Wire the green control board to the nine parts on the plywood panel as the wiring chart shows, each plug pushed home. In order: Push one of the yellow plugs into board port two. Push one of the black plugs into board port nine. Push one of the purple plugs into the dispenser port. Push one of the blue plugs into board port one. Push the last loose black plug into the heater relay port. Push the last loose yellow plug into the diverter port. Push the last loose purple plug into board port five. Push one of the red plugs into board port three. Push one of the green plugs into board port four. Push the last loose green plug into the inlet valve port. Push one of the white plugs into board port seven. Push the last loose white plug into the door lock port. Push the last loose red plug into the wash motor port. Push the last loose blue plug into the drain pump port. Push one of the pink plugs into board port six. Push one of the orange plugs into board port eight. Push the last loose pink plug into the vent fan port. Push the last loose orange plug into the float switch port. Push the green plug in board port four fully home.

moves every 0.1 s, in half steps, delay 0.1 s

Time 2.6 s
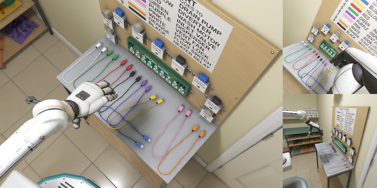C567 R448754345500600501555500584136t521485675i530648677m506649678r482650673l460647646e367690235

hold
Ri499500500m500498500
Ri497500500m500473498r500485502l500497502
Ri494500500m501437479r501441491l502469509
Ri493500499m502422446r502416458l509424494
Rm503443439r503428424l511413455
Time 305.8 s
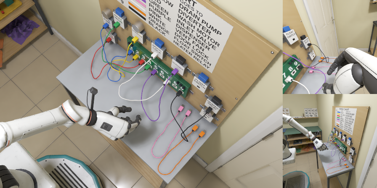C567 R488799350546570554572505431015t521541676i523592678m507561605r486557594l470555585e372689284

R555568439499496497500i501500500
R558570447501496498500
R565570458501496498500i501500500m499500500
R571570486500494500500
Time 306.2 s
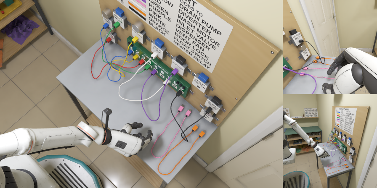C567 R500814338544570556576504435015t521541676i524592678m507561606r486557594l470555585e386692289

R575564522501492498500
R576552549499492497500
R571538561499494497500m499500500
R567522566499496497500
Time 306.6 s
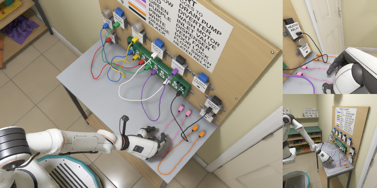C567 R517830343539571559581505441015t521541676i525592678m506562606r486557594l470555585e410704298

R563508566
R562500568501500498500
R560496567i498500500m501500500
R554494561501498498500
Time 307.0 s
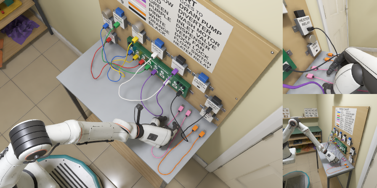C567 R531832357538571560582504442015t521541676i525592678m506562606r486557594l470555585e417712305

R539492551501494498500m501500500
R524492532m501500500
R510494512
Ri499500500
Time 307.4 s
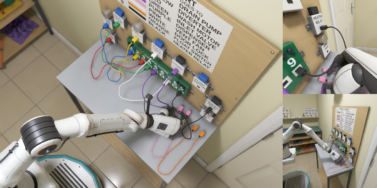C567 R538832366537571561583504445015t521541676i524592678m507561605r486557594l470555585e420716308

hold
Ri498500500m501500500
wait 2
R499498502
hold
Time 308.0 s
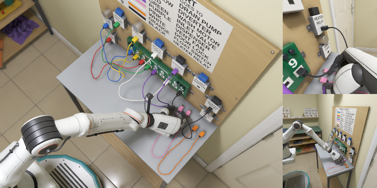C567 R538831367537570561583504445015t521541676i522593678m509561605r486557594l470555585e420716308

hold
hold
R507504509499500497500
R515510518499502497500
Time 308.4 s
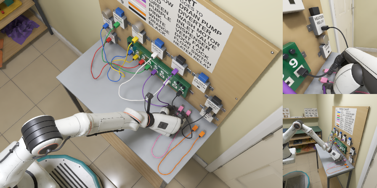C567 R539831367537570561583504445015t521541676i522593678m509561605r486557594l470555585e420716308

R513516518
R505514508501502498500
R499516502
R500514500
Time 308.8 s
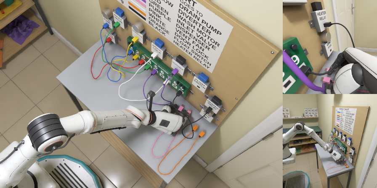C567 R541836370539570560582503444015t521541676i522593678m509561605r486557594l470555585e423721311

R500510500
hold
hold
Rt500504500i500495500
R499500497
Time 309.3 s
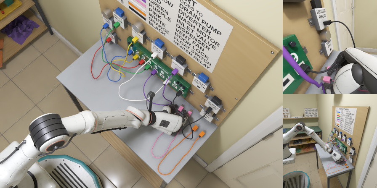C567 R542836370539570560582502443014t521541676i522591678m509561605r486557594l470555585e424722311

Rt500504500i500495500
Rt500504500i500494500
Rt500504500i500495500
Ri500494500
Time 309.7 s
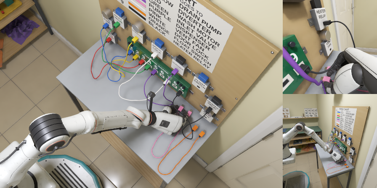C567 R542836370539570560582502443005t522546676i522585679m509561605r486557594l470555585e424722311

Rt499504500
Rt500505499i501493498m500500499
Rt501512497i502487496m500500496r500501496l500501497
Rt501517495i503482494m500499495r500500496l501501496
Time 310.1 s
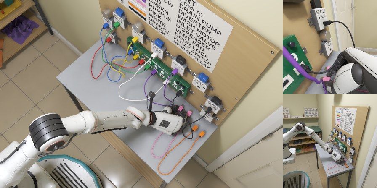C567 R542836370539570560582502443003t522547677i522583679m509561605r486557593l470555584e424722311

R497498497t501518494i503481493m500500495r500500496
R488486487t501519494i503480493m500500495r500500496l501501496
R474474471t501517495i503483494m500500495r500500496
R457470450t501515496i502485495m500500496r500501496l501501497
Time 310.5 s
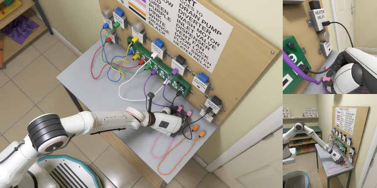C567 R540835368539570560582502443002t521548677i522581678m509562599r486557588l470557579e423720311

R440478431t501517495i503483494m500500496r500501496l500501497
R433486422500502500500t501519494i503481493m500500496r500501496l500501497
R429488422500504500500t502520494i504480493m500500496r500501496l500501497
R425488427500506500500m500500496r499501497l500501497
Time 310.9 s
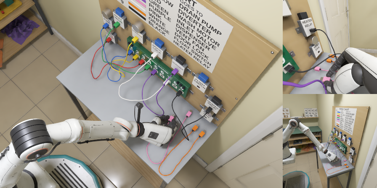C567 R527831353540570559582502442002t521548677i522581678m509562594r486558583l470558575e415710303

R422480435499506502500m500501497r499501497
R417462452499506502500
R417444471500508500500m500502498r500502499l500501499
R421434494500508500500
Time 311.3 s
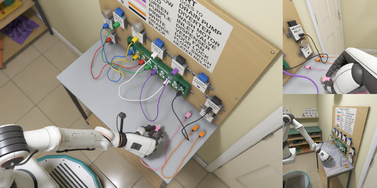C567 R510824341544570557578502438003t521548677i524581679m509563590r486559580l469559573e403700296

R425430513499506502500
R431430536499506502500
R437432555499506502500
R449444573499504502500
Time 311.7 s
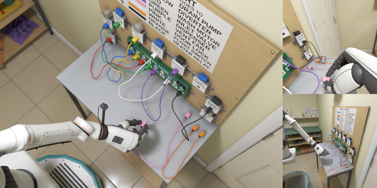C567 R494809345547570554574502433003t521548677i524581679m509564589r486560580l469560572e383691290

R463454587500504500500
R487472598
R511490602501500503500
R534510598501500503500
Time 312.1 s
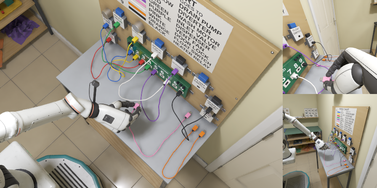C567 R489801367549570552572502430003t521548677i524581679m509564589r486560580l469560572e380692296

R548520588
R557526583
R560528580
R560526569
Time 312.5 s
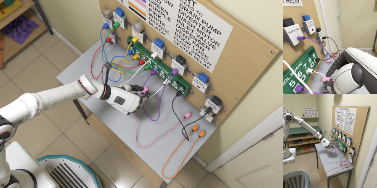C567 R499807384548571552572502430003t520548677i524581679m509564589r486560580l469560572e389698308

R557524560
R544514542
R532502529
R516496514
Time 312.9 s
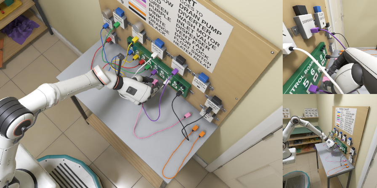C567 R510811396548571552572502430003t520548677i524581679m509564589r486560580l469560572e399707319

hold
Rt503517495i501483494r499501499
Rt502511497i500488496
Rt502509498i500490497
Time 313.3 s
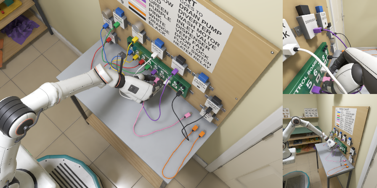C567 R512811397548570552572502431003t521548677i523581679m509564589r486561580l469560572e400709320

R501498498
hold
hold
hold
R502498501507506505500t502511497i502489497
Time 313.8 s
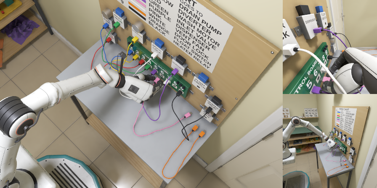C567 R512811397548570552572502431004t521547677i522582679m509564589r485561579l469560572e400709320

R504500501512510509500t501512496i502488496
R504500501506506507500t501514496i502486495
R504498501t502516495i503484494
R506496507t502514496i502486495
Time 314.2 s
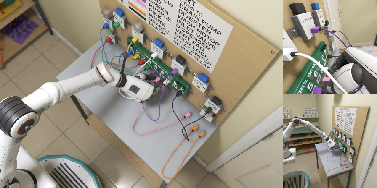C567 R513811398548569554569509428004t520548677i522581678m509564589r485561579l469560572e401709321

R508498507t502512497i502488496
R505498504
Rt502514496i502487496
Rt502516496i502484495
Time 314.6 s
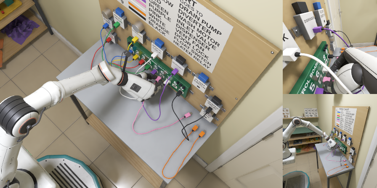C567 R514811399548570553569508428004t520548677i523581678m509564589r485561579l469560572e401710321

Rt503518495i503482494
Rt503521494i503480493
R497500497t504524492i504476491
R491500490t504525491i505475490
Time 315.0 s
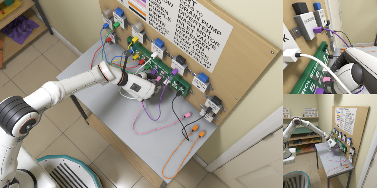C567 R514811399548570554569508428003t520548677i522581679m509564589r485561579l469560572e401710321

R488502487t503518494i503481493
Rt502511497i502488496
hold
hold
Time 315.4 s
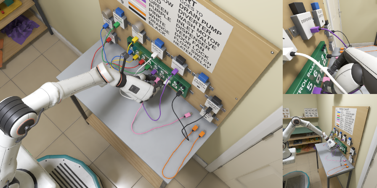C567 R512812398548569554569509428003t520548677i523581679m509564589r485561579l469560572e401709320

hold
R500498500505508504500
R504498501508514507500
R504498501t503514496i502487495
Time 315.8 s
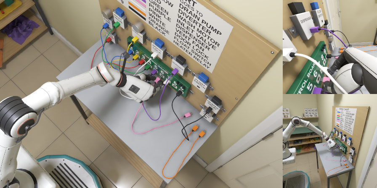C567 R513812398549569553566512425004t519548677i523581679m509564589r485561579l469560572e401710321

R504498501t503516495i502484494
R505498504t503514496i502486495
R508498507t502512497i501488497
hold
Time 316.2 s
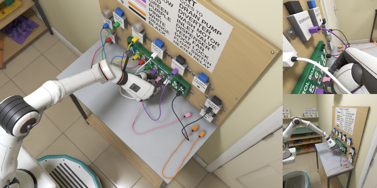C567 R514812399549569553564513424004t519548677i523581678m509564589r485561579l469560572e402711322

R503498503t504513497i502486496
Rt504516495i503484494
Rt504518494i503482493
Rt504521493i503480492
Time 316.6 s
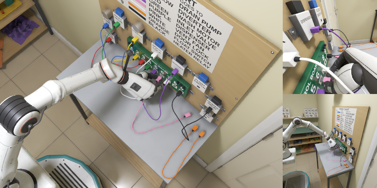C567 R514812399549570553564513424004t519548677i523581679m509564589r485561579l469560572e402711322

Rt505523493i504478492
Rt505525492i504476490
R494500493
R488500487
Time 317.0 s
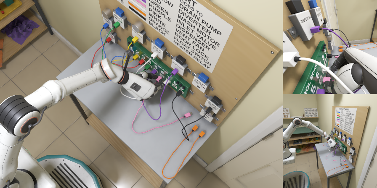C567 R514812399549569553564513424003t519548676i523581678m509564589r485561579l469560572e402711322

R490500488t504519494i503481493
Rt504512497i502488496
hold
hold
